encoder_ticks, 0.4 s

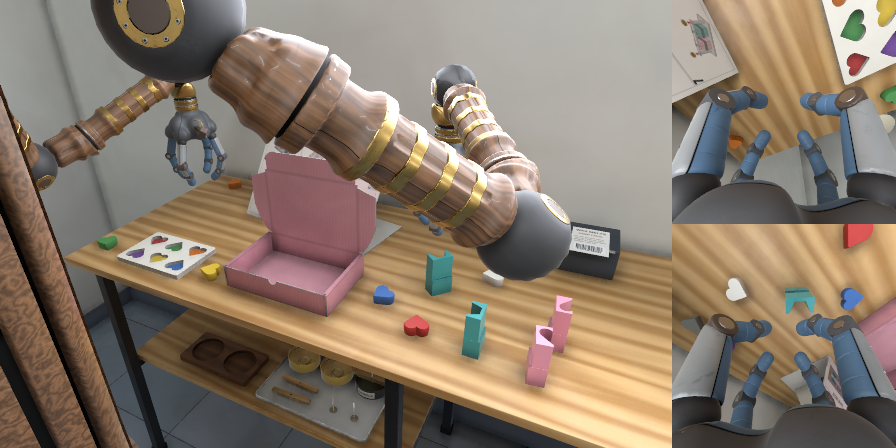R joints 60 52 -79 103 54 -106 -56, 651 -336 946, 0 0 -100, 0 100 0, 55, tips 0 -38 179, 37 0 179, 0 37 179, -37 0 179. L joints 59 41 -66 103 41 -115 39, 647 363 945, 1 0 -100, -96 -30 -1, 70, tips 0 45 179, 44 0 179, 0 -44 179, -44 0 179. Torso joints 428. Base. Camera -242 -589 1425, 76 44 -47, 48 -87 -4
2735,2642,1146,3223,2662,838,1408,55,0,-38,179,37,0,179,0,37,179,-37,0,179,2714,2515,1297,3225,2518,736,2493,70,0,45,179,44,0,179,0,-44,179,-44,0,179,428,0,0,2048

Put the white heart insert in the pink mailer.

2735,2642,1146,3221,2662,838,1408,56,0,-37,178,38,0,179,0,38,179,-38,0,179,2856,2604,1046,3351,2635,832,2392,70,0,45,179,45,0,179,0,-45,179,-45,0,179,428,0,0,2048
